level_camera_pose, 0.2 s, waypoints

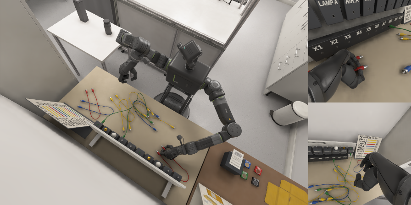R -82 722 482, 11 96 -25, -91 0 -41, 12, tips 17 28 106, 17 66 108, 6 43 74, -10 40 66, -21 39 60. L 170 1099 160, -36 85 39, 74 0 68, 1, tips 18 -34 106, 18 -57 108, 7 -44 68, -10 -40 60, -21 -39 55. Base. Camera 1105, 8 89 44, 100 -9 0
R479680371511596475409500459012t500500500i500500500m500500500r500500500l500500500 L542775290464585539574500568001t500500500i500500500m500500500r500500500l500500500 B500500500

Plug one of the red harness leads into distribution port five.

Rt499500500 L543770290464585539574500568000t500491496i502510495m500500497r500500498l500500498
